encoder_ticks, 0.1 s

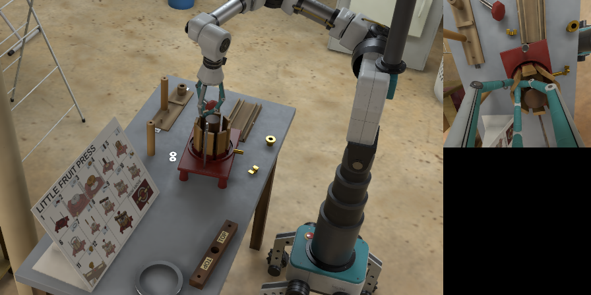R joints 107 13 -100 83 -80 85 109, 528 73 175, 7 -3 -100, -76 65 -7, 5, tips 0 -14 199, 4 4 198, -5 4 198. Torso joints 336. Base. Camera 119 1560 1378, 17 -73 -66, -96 -28 7
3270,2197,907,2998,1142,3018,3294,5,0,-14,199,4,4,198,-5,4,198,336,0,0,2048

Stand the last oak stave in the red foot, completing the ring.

3264,2198,903,2999,1137,3011,3295,0,0,-5,196,-6,-3,194,4,-2,194,336,0,0,2048
